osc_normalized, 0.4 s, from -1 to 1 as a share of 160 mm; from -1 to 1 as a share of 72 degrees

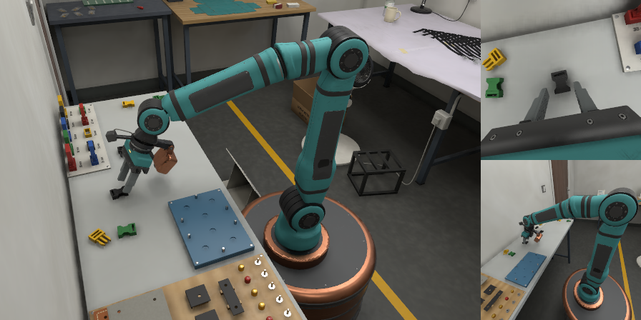R 573 -314 888, 45 -16 -88, -34 -94 0, 48. Base. Camera 1007 482 1632, -61 -51 -60, -66 75 4

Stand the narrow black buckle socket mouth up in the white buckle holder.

[-0.006, -0.006, -0.082, 0.000, 0.000, 0.000, 0.12, 0.000, 0.000, 0.000]
